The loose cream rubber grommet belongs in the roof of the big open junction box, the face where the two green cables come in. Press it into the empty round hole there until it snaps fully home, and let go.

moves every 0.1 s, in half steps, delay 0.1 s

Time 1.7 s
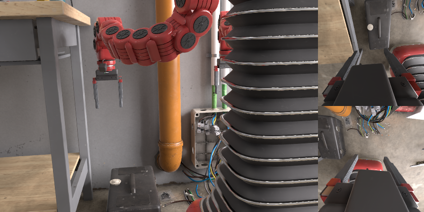C512 R572563578500600500600500509080e566500530 L449567545500600500600500510080e466504500

R500546500e501550503 L503546499e501550503
R501546498e500550500 L501546498e499550502
R501548498e499552502 L500548500e499554502
R501548498e499554502 L500546500e499554502
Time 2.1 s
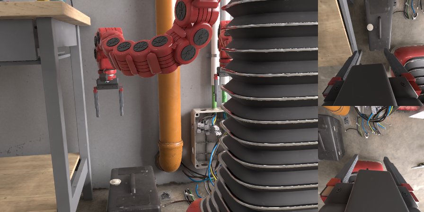C512 R572572578500600500600500509080e566511530 L449577545500600500600500509080e466515500

R500538500e499546502 L502538501e497546501
R501524498 L501524498
L501510498
hold
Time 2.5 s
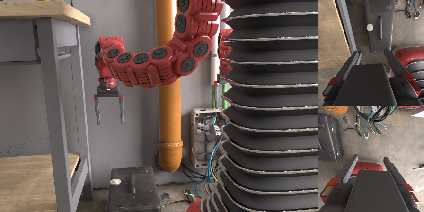C512 R572578578500600500600500509080e566516531 L449583545500600500600500509080e466521500

hold
R507500504 L501514503506498501500
R512500507 L503530506511496502500
R521498512 L504556509520492502500
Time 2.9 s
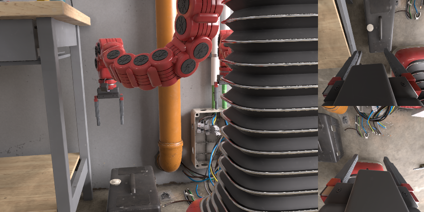C512 R572579579500600500600500509080e566516531 L449584545500600501600500510080e466521499

R529498515 L505578512527488505500
R532498517 L504602516536484505500e537586434
R533500519 L506616522542482508500e551600430
R533500519 L507628527546482509500e558604430
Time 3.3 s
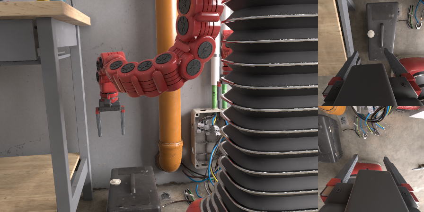C512 R576579581500600500600500509080e568517533 L449598548498599516599500516080e469529492

R534498520 L504630528547482511500
R534498520 L503634527547482511500
R533498519 L498630527543482514500
R533500519 L497622524539484513500
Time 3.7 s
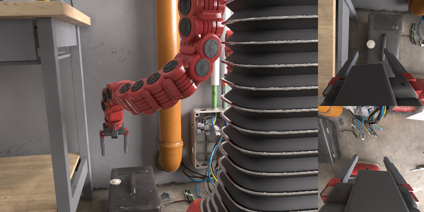C512 R582579585500600500600500509080e572517537 L450619553491592539596499526080e478546483

R534500518 L496608523530486513500
R533498519 L498588520522490510500
R534498520 L497568517514492508500
R534498520 L497548512
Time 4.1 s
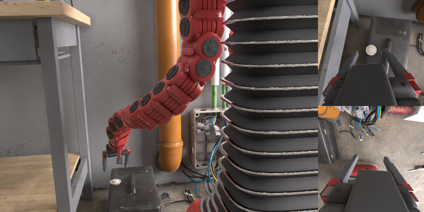C512 R587579588500600500600500509080e575517540 L449637557482583552594499533080e486559483

R534498520 L499532509503496502500
R533498519 L499516506
R531498518 L501506505
R528498516 L501502503
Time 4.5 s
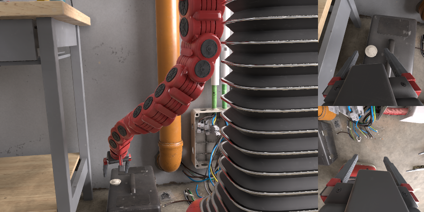C512 R592579591500600500600500509080e580517544 L449642558480582554594500535080e489563486

R522498513
hold
hold
hold
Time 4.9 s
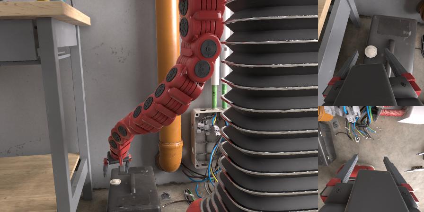C512 R596579593500600500600500509080e583517547 L449642559480582554594500535080e489563487

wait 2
R501496498
L501496498
hold
R501496498
L501496498
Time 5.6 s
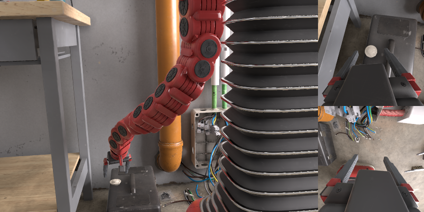C512 R596579593500600500600500509080e583517547 L449642558480582554594500535080e489563487

hold
hold
hold
L497506505502500501486
L495516509
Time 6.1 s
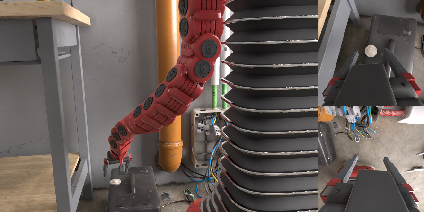C512 R596579593500600500600500509080e583517547 L449642558480582554594500535080e489563486

L494528515
L492536514499500502500
L494534515
L496532511
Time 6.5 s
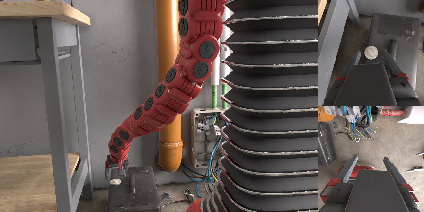C512 R596579593500600500600500509080e583517547 L448648561480582554594500535066e490565493

L498524508
L501520503
hold
L501504498
